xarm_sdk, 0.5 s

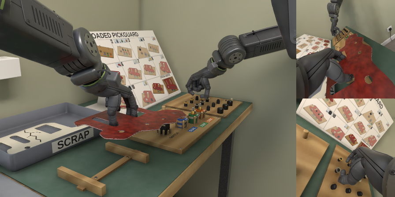R 550 -203 35, 7 1 -100, 99 11 7, 14, tips 14 20 90, 14 58 91, 5 36 62, -8 34 55, -18 33 50. L 409 179 62, 0 -10 -100, -39 92 -9, 34, tips 13 -18 104, 20 -67 105, 5 -62 105, -9 -36 47, -18 -35 43. Base. Camera -68 461 273, 78 -57 -26, -59 -81 1
right.set_servo_cartesian([549.5, -202.7, 34.5, 176.1, -0.1, 96.4])
right.set_gripper_position(152)
right.move_thumb(14.0, 20.2, 90.4)
right.move_index(14.1, 58.1, 91.3)
right.move_middle(5.5, 36.3, 62.5)
right.move_ring(-8.5, 34.3, 55.3)
right.move_little(-17.6, 33.1, 49.8)
left.set_servo_cartesian([409.2, 178.6, 62.3, -174.9, -2.3, -157.3])
left.set_gripper_position(356)
left.move_thumb(12.6, -17.7, 103.7)
left.move_index(19.6, -66.6, 104.8)
left.move_middle(4.7, -61.5, 104.5)
left.move_ring(-8.8, -35.7, 47.0)
left.move_little(-18.2, -34.8, 43.2)
base.move(0.0, 0.0, 0.0)

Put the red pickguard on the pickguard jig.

right.set_servo_cartesian([549.4, -203.2, 34.5, 176.1, -0.1, 96.4])
right.set_gripper_position(150)
right.move_thumb(14.1, 20.0, 90.4)
right.move_index(14.1, 58.6, 91.2)
right.move_middle(5.5, 36.3, 62.6)
right.move_ring(-8.5, 34.3, 55.0)
right.move_little(-18.2, 32.9, 50.0)
left.set_servo_cartesian([467.3, 48.2, 59.3, -174.9, -4.8, -156.9])
left.set_gripper_position(197)
left.move_thumb(13.9, -32.3, 101.2)
left.move_index(18.8, -56.5, 103.8)
left.move_middle(4.5, -56.4, 103.4)
left.move_ring(-9.0, -36.0, 46.6)
left.move_little(-17.7, -34.0, 43.8)
